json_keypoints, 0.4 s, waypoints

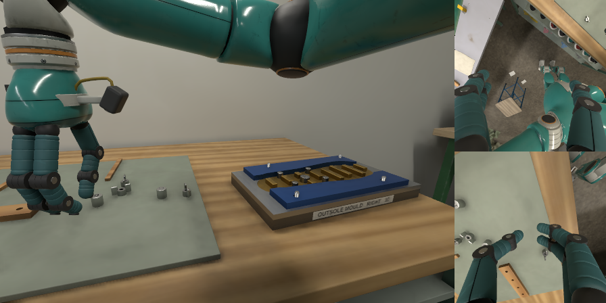R 483 -112 939, 0 -1 -100, -67 74 0, 22, tips 0 -20 145, 12 19 146, -12 19 147. L 327 330 1318, 0 0 -100, 0 -100 0, 126, tips 0 75 145, 12 -74 147, -12 -74 147. Base. Head -46 16. Camera 173 -67 1067, 67 -69 -28, -72 -70 0
{"right": {"points": [483.5, -111.4, 1059.4, 497.1, -127.5, 939.4, 469.2, -96.7, 939.4], "thumb": [0.0, -20.0, 145.5], "index": [11.5, 18.8, 146.2], "middle": [-11.5, 18.5, 146.5]}, "left": {"points": [326.2, 329.9, 1437.8, 326.7, 256.7, 1317.9, 326.7, 402.8, 1317.6], "thumb": [0.0, 75.1, 145.5], "index": [11.5, -74.1, 146.5], "middle": [-11.5, -74.1, 146.5]}, "base": [0.0, 0.0, 0.000], "head": [-0.799, 0.280]}

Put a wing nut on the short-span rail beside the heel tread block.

{"right": {"points": [525.9, -25.2, 1047.8, 538.9, -42.1, 927.9, 512.3, -9.7, 927.8], "thumb": [0.0, -20.3, 145.6], "index": [11.5, 19.1, 146.3], "middle": [-11.5, 18.9, 146.6]}, "left": {"points": [326.4, 330.3, 1437.2, 326.9, 256.9, 1317.4, 326.8, 403.0, 1316.9]}}
